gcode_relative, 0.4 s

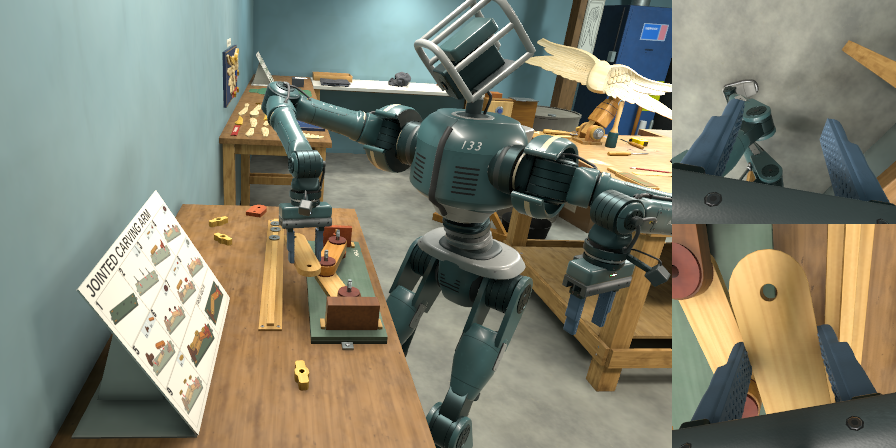R 438 -133 123, 7 12 -99, 87 -49 0, 50. L 272 420 157, 0 0 -100, 94 -34 0, 60. Base. Camera 1149 627 631, -67 -63 -38, -70 71 6

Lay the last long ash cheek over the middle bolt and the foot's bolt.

T1 G91 G1 X-15.4 Y46.1 Z-0.7 A-0.1 B-0.1 C3.7 S40.7
